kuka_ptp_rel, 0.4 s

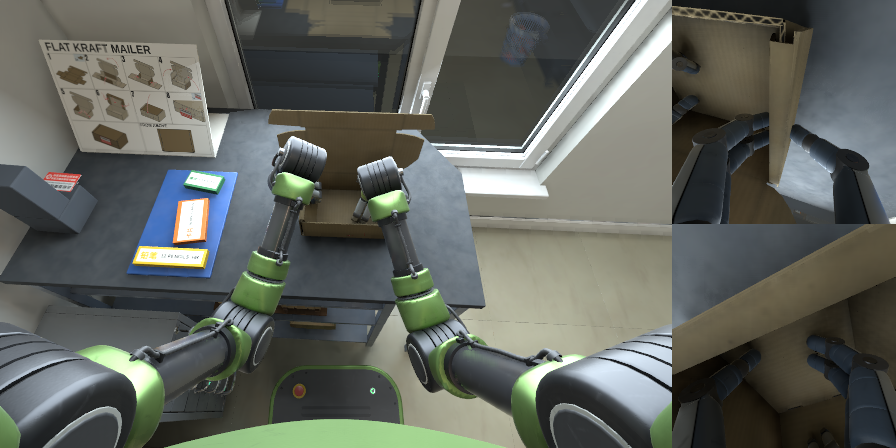R joints -18 10 103 -18 -78 -138, 565 -76 841, 4 17 -99, -93 38 3, 50, tips 0 -34 145, 12 33 146, -12 33 147. L joints -20 16 102 -32 -108 -78, 580 82 874, 30 -23 -93, 5 97 -23, 17, tips 0 13 143, 12 -21 146, -12 -21 146. Torso joints 580. Base. Head 0 60. Camera 96 0 1570, 50 0 -87, 0 -100 0

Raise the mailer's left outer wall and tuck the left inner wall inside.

R: GRIP(65.5)
L: PTP_REL {A1 8.81, A2 -2.24, A3 1.74, A4 19.67, A5 3.44, A6 1.39}
L: GRIP(0.4)
L: SET_thumb({thumb_x 0.0, thumb_y -3.0, thumb_z -2.4})
L: SET_index({index_x 0.0, index_y 1.6, index_z -1.1})
L: SET_middle({middle_x 0.0, middle_y 3.2, middle_z -1.2})
